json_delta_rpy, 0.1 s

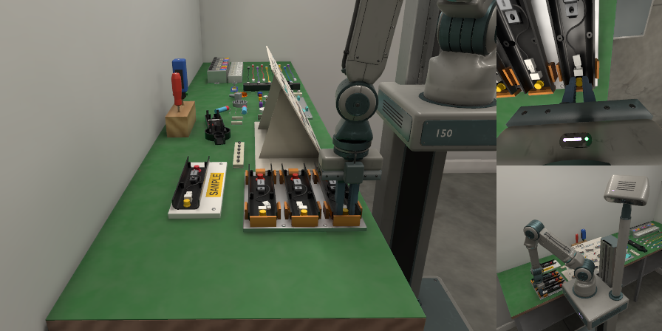R 283 -287 36, -1 0 -100, -2 100 0, 12. Base. Camera 995 -457 446, -91 -3 -40, -2 100 -1

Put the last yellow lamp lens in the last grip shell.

{"arm": {"grip": 0.24}}
